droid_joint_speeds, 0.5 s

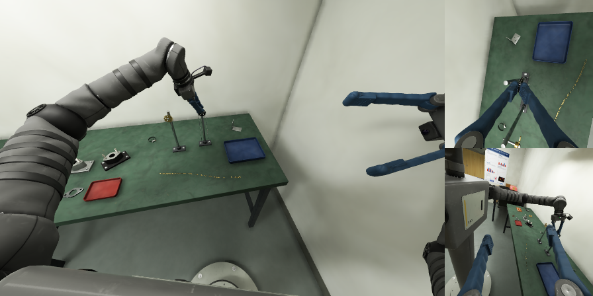R joints 30 46 21 124 -82 111 -83, 329 -227 1261, -1 98 -22, 90 11 43, 124. L joints 87 35 -72 85 -134 101 -59, 685 163 1075, 38 -18 -91, -91 -27 -32, 3. Camera 101 7 1429, 70 6 -71, 9 -100 0

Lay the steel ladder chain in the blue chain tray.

[0.00, 0.00, 0.00, 0.00, 0.00, 0.00, 0.00, 0.00, 0.08, 0.00, -0.01, 0.00, 0.03, 0.07, -0.02, 1.00]
